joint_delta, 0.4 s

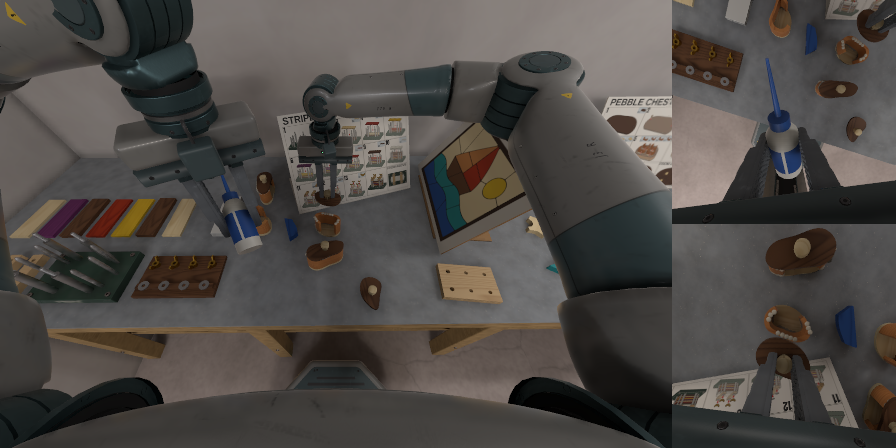R joints 98 11 -100 89 -82 81 -103, 607 26 121, 0 0 -100, 1 100 0, 20. L joints 106 37 -69 138 -59 100 133, 355 154 299, 0 0 -100, 46 -89 0, 37. Torso joints 741. Base. Head 0 52. Camera 132 1 579, 62 0 -79, 0 -100 0

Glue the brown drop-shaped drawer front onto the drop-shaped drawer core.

R490510483586474473576480 L499500500500499500500490 B500500500
